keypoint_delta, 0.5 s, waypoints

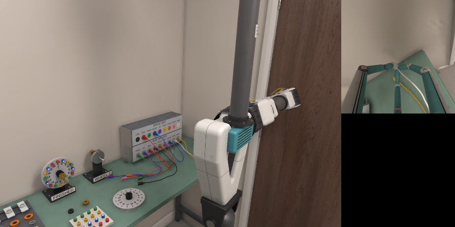R 364 644 1423, 17 67 72, -15 74 -65, 12, tips 0 -22 199, 7 2 198, -7 2 198. Base. Camera 716, 1 29 96, 100 -2 0

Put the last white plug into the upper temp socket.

R464399503398490507423509492t500500499i478496492m525498491 B500500500
